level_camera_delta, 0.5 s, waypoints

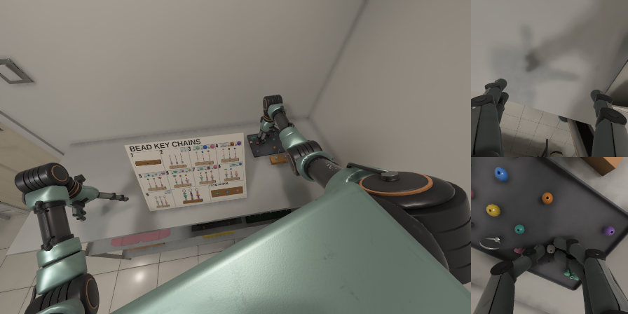R 167 665 602, 0 100 0, -72 0 -70, 13, tips 0 -16 145, 12 15 146, -12 15 146. L -511 610 197, 0 100 0, 90 0 44, 126, tips 0 75 145, 12 -74 147, -12 -74 147. Base. Camera 1486, 0 81 58, 100 0 0

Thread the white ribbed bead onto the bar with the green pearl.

R500500500500500500487t500507500i500491500m500492500 L500500500 B500500500
